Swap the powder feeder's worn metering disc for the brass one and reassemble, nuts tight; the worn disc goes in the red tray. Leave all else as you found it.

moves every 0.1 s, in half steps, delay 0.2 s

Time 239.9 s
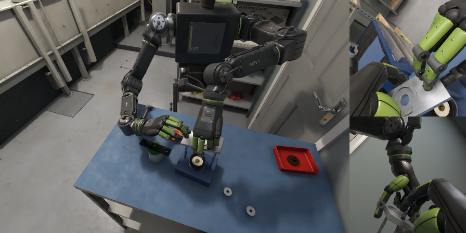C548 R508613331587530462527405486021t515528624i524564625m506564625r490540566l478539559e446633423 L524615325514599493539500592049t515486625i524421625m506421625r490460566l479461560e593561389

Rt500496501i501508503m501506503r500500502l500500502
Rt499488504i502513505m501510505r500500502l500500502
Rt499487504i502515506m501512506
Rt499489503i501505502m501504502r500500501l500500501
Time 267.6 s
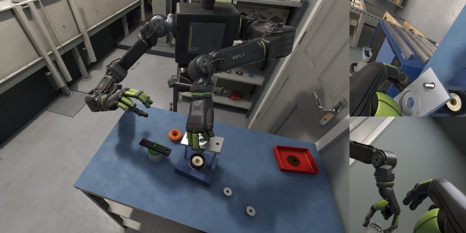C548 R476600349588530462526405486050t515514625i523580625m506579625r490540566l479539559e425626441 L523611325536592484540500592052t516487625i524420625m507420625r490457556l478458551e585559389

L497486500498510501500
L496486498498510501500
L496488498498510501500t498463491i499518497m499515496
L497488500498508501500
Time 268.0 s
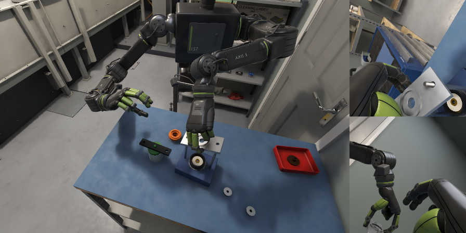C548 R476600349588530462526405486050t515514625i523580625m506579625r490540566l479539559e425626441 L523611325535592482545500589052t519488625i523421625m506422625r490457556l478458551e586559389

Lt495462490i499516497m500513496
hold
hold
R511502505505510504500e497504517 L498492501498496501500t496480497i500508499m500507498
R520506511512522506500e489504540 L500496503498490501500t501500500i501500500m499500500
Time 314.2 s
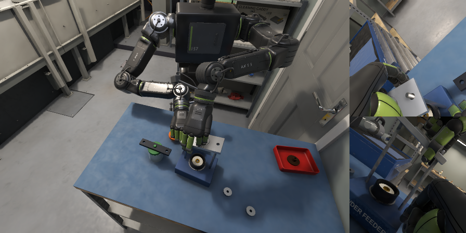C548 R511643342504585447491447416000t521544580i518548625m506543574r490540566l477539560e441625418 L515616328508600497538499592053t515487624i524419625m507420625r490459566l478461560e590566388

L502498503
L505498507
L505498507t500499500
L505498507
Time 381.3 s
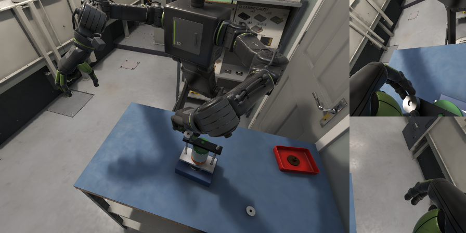C548 R420592366500600500415500447075t515502625i524592626m506591626r490540566l478539559e418556452 L512609330499600500544501410024t514473624i524435626m506434625r490458556l478458551e569567361

L504500502499432498500t500502500i500498500m500497500l500500499
L502500503500404500500t500504500i500495500m500496500e602498516
L502498503498392501500t501506500i500492500m500494500r500501502l501501502
L502496503498392501500t501504500m500495500r500501504l501501503
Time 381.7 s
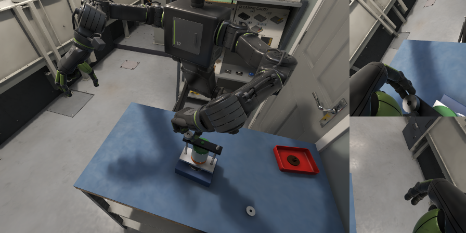C548 R419592366500600500415500447075t515502625i524592626m506591626r490540566l478539559e418556452 L512609330500600500568500427027t513474624i524434626m506432625r490458556l478458551e578568362

L498494504500400503500i500497500l501502506e571482528
L496494505500410503500m500499500r500501506l500500504
L496496505498416501500m500501500l500501502
L498498504498418501500r500501505l500500502
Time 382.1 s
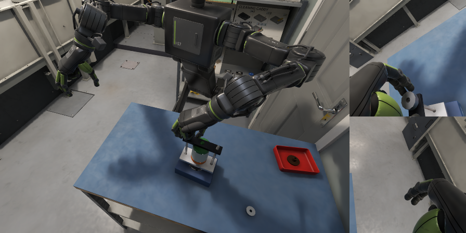C548 R420592366500600500415500447075t515502625i524592626m506591626r490540566l478539559e418556452 L513609330500600500600500504038t514479624i524426626m506426625r490459560l478460555e601564369

L500496503498418501500r500500502e506474508
L500496503498418501500r500500502
L497496502500416500500l500500502e473488490
L497498502500412500500
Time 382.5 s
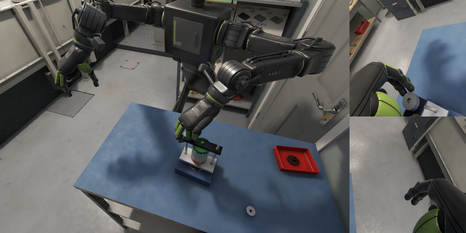C548 R420592366500600501415500447075t515502625i524592626m506591626r490540566l478539559e418556452 L513609330500600499583500555037t514479624i524427626m506427625r490460565l478460557e604561371

L497498502500404500500
L497496502499394498500l501501501
L497498502499390498500
L497498502500390497500e392474483
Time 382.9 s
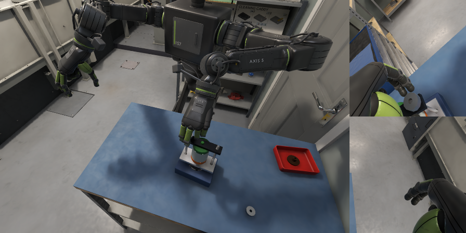C548 R420592366500600501415500447075t515502625i524592626m506591626r490540566l478539559e418556452 L512609330500600500531500595037t514479624i524427626m506427625r490460566l478460559e596557369

L498498504500390497500
L498496504500390497500e391478498
L501498504502390499500e395476508
L501496504499400498500e407478514
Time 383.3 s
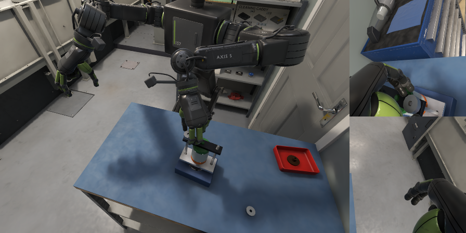C548 R419592366500600500415500447075t515502625i524592626m506591626r490540566l478539559e418556452 L512609330500600499452501588037t514479624i524427626m506427625r490460566l479461560e575552365

L499496506499440498500
L500496503500480500500
L502498503
hold
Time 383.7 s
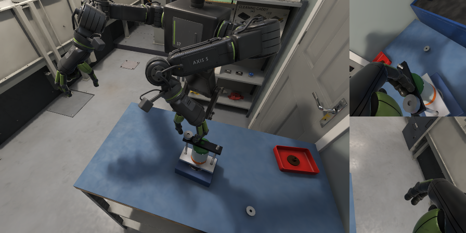C548 R419592366500600500415500447075t515502625i524592626m506591626r490540566l478539559e418556452 L511609330501600500408501539037t514479624i524427626m506427625r490460566l479461560e558548367

Lt501495500i500507499m500505500
hold
Li500506500m500505500
L501498502t500496500i500503500m500504500
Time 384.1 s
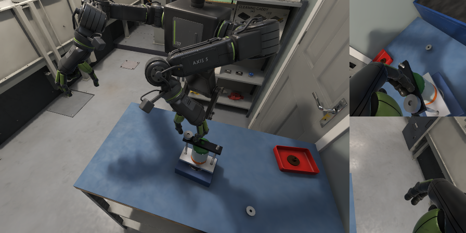C548 R420592366500600500415500447075t515502625i524592626m506591626r490540566l478539559e418556452 L512609330501600500407501537036t515478624i524428626m506428625r490460566l479461560e558548367

L501498502500504500500t501489498i499505499m500505499l500500499
L501498502500518500500t503472490i498513496m499512495r500500497l500500498
L501498502500540500500t504467487i498515495m499514494l501500497e521488502
L504498502500570500500t503473490i498513496m499511495
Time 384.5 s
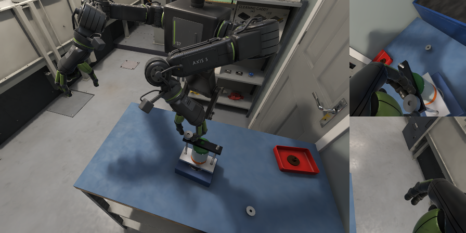C548 R419592366500600500415500447075t515502625i524592626m506591626r490540566l478539559e418556452 L511609330501600500408501539025t515474624i524434625m506434625r490460566l479461560e558548367

L504496502500596500500t502472489i498516495m500514495r500500497l501499497
L504498502501608502500t501473490m500513495e591496504
L504498502501610502500t500476491i498513496m500511496r499500497l500500498
L504498502500610500500t499482494i498509497m500507497r499500497l500500498
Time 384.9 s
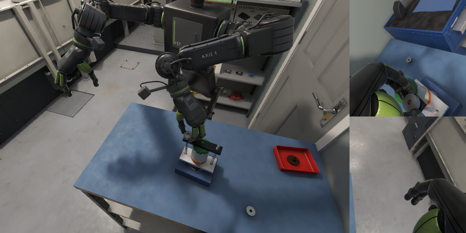C548 R419592366500600500415501447075t515502625i524592626m506591626r490540566l478539559e418556452 L511609330501600500437501578021t517471624i524435625m505435624r491460563l480461556e569546367

L504498502500608500500t498487496i498507498m501505498l500500498e600528513
L504498502501606502500t498491498i499505499m501503499r500499497l500499498
L504498502501602502500t497495499i499503500m501501500l500499498
L503498505500592503500t497496499
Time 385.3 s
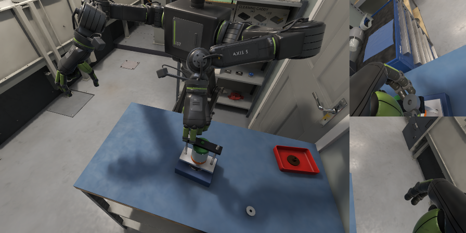C548 R420592366500600500415500447075t515502625i524592626m506591626r490540566l478539559e418556452 L512609330501600500514500599022t516472624i524435625m506435625r490460559l479460554e590549369

L502498503500582503500i499505499r500498499l500499500e532526507
L502500503500580500500i499505499r500499500
L502500503500578500500t499496499i499506498m500504499
L502500503501578502500t500494499i499507498e492546486
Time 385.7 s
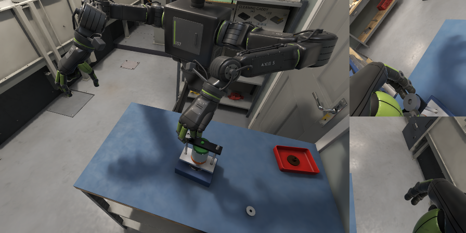C548 R420592366500600500415500447075t515502625i524592626m506591626r490540566l478539559e418556452 L512609330500600499574500567024t515472624i524433626m506433625r490459557l478459552e603556372

L502500503501582502500t500492498i499508498m500505498r500499499l500500499e478554479
L502500503501588502500t501489497i499508498m500506498
L502500503503594500500
L502498503502602499500
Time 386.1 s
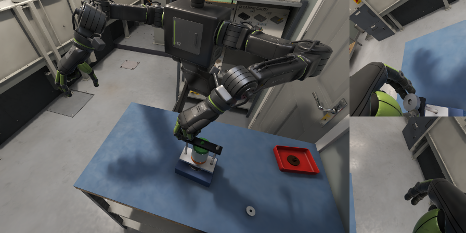C548 R419592366500600500415500447075t515502625i524592626m506591626r490540566l478539559e418556452 L512609330500600499599500513023t514472624i524434626m506434625r490458557l478459552e601565369

L501500504502608499500i499509498
L501500504500610500500e377500474
L501498504500602500500
L502498506502564499500
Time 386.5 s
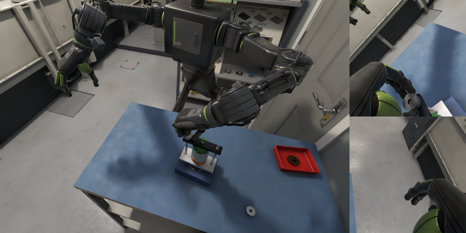C548 R419592366500600500415500447075t515502625i524592626m506591626r490540566l478539559e418556452 L512609330499600500581500442022t514471624i524434626m506434625r490457556l478459551e585568363

hold
L503498505t502490498i499506498m500504498l500499499
Lt502491498i499505498
L502498503500500500500
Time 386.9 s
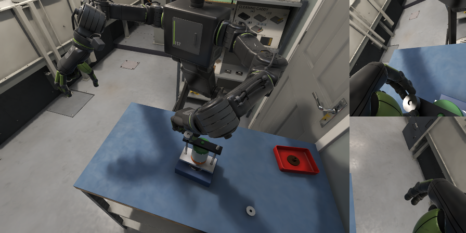C548 R419592366500600500415500447075t515502625i524592626m506591626r490540566l478539559e418556452 L512609330499600501545501410022t514472624i524435626m506435625r490457556l478459551e569568361

Lr499500499
hold
hold
L502498506499482498500t502492499i499504499m500503499
